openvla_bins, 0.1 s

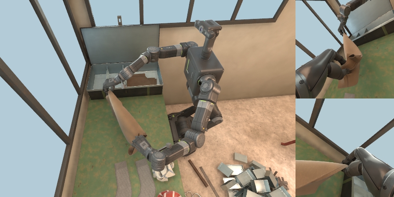R -287 -38 1137, -26 64 72, -96 -8 -28, 0, tips 15 39 125, 22 51 126, 5 51 126, -12 47 122, -28 49 109. L -51 265 957, -29 28 92, 55 83 -8, 4, tips 15 -36 124, 22 -54 126, 10 -56 128, -13 -47 122, -27 -49 109. Base. Camera 1933, 0 -64 -77

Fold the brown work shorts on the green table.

129 133 135 129 127 129 0 128 128 128 128 128 128 128 128 128 128 128 128 128 128 128 129 132 134 128 128 128 0 128 128 128 128 128 128 128 128 128 128 128 128 128 128 128 128 128 128
